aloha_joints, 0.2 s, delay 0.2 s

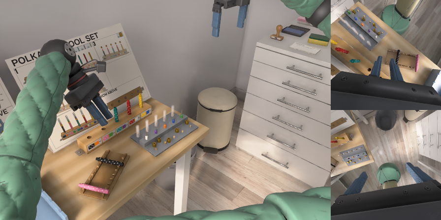R joints 94 34 -63 113 -75 116 -97, 636 -80 308, 0 0 -100, 0 -100 0, 110. L joints 82 58 -74 98 119 -108 -99, 705 345 123, -44 -29 -85, -56 83 1, 23. Torso joints 443. Camera 108 635 620, 61 -53 -59, -65 -76 1
[1.436, 1.020, -1.285, 1.718, 2.070, -1.876, -1.727, 0.21, 1.632, 0.600, -1.093, 1.972, -1.313, 2.016, -1.700, 1.00, 0.443]

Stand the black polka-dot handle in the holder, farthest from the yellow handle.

[1.376, 1.074, -1.302, 1.667, 2.243, -1.923, -1.799, 0.21, 1.634, 0.599, -1.092, 1.971, -1.311, 2.017, -1.700, 1.00, 0.442]
